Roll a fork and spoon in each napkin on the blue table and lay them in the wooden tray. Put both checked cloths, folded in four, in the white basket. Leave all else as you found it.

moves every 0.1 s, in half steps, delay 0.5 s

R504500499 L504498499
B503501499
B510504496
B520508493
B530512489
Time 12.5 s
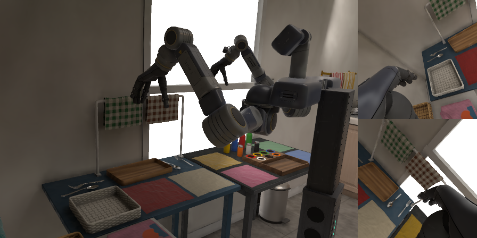C512 R552534635500600500422500562096t515488623i521606624m504606625r487607622l472604602e621537647 L479540491500600499578499438096t515512623i521394624m504394625r487393622l472396602e532544431

B538515486
B545517483
B550518482
B552519481
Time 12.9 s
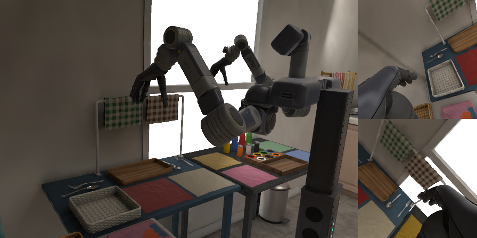C512 R552533636500600500422500563096t515488623i521606624m504606625r487607622l472604602e620537648 L478540492500600500578500437096t515512623i521394624m504394625r487393622l472396602e530544432

R506498501 B553520480
B553520480
B550519481
B545517483
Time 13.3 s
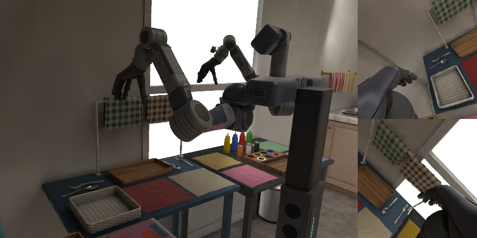C512 R535534647500600500426500567096t515488623i521606624m504606625r487607622l472604602e605537655 L454540507500600499574499433096t515512623i521394624m504394625r487393622l472396602e503544444

B538515486
L509496498 B531512489
B522508492
B512504495
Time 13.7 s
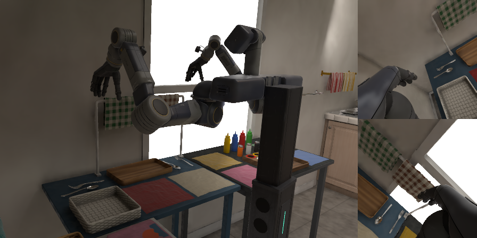C512 R519534660500600500430500571096t515488623i521606624m504606625r487607622l472604602e590537664 L430540525501600499570499429096t515512623i521394624m504394625r487393622l472396602e475544459

hold
hold
hold
hold
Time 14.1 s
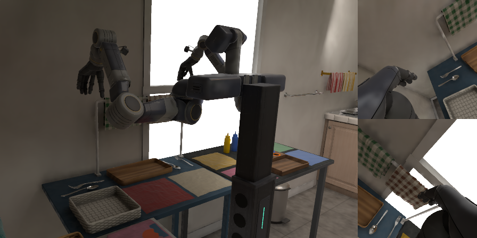C512 R510534667500600500432500574096t515488623i521606624m504606625r487607622l472604602e582537668 L416541536501600499568499426096t515512623i521394624m504394625r487393622l472396602e461544467

hold
hold
hold
hold
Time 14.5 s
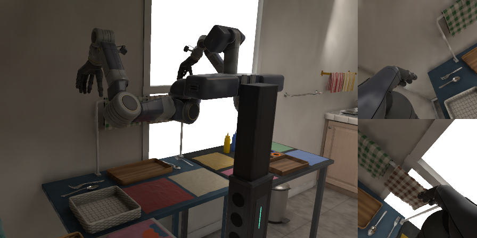C512 R511533668500600500433500574096t515488623i521606624m504606625r487607622l472604602e580537670 L416540537500600499567499426096t515512623i521394624m504394625r487393622l472396602e458544470

hold
R504502499 L504500499
R503512500e497514500 L503512500e497512503
R501528501e497528500 L501528501e497528503
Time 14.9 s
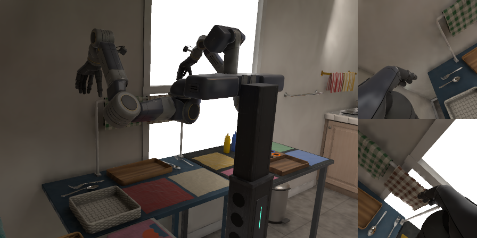C512 R510534669500600500433500574096t515488623i521606624m504606625r487607622l472604602e580537670 L415540538501600499567499426096t515512623i521394624m504394625r487393622l472396602e458544470

R501540501e500540500 L501540501e499540501
R501550499e501548501 L503548500e500548500
R504548499e501548501 L504546499e500548500
R506544497e500544500 L504542499e500544500
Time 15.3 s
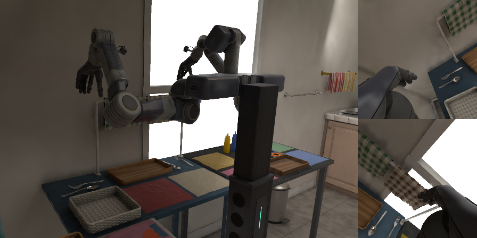C512 R510534668500600500433500574096t515488623i521606624m504606625r487607622l472604602e580537670 L416541537500600499567499426096t515512623i521394624m504394625r487393622l472396602e458544470

R504542499e500544500 L504542499e499542501
R503542500e497544500 L504542499e499542501
R503540500e497542500 L503540500e499542501
R504540499e500542500 L503540500e499540501
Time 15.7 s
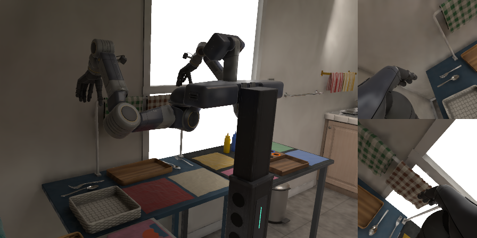C512 R510545668500600500433500574096t515488623i521606624m504606625r487607622l472604602e580548670 L415552538500600499567499426096t515512623i521394624m504394625r487393622l472396602e458555470

R504540499e500540500 L503538500e499540501
R503534500e499536499 L504534499e497536503
R501524499e496528498 L504522499e497528506
L503508500e499514501
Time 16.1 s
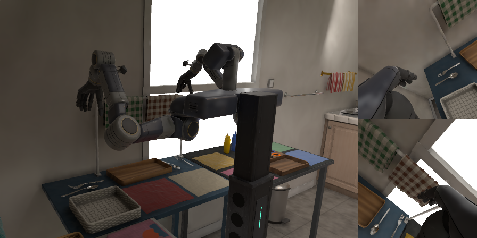C512 R510555668500600500433500574096t515488623i521606624m504606625r487607622l472604602e580557670 L415561538500600499567499426096t515512623i521394624m504394625r487393622l472396602e458565470

hold
hold
hold
hold
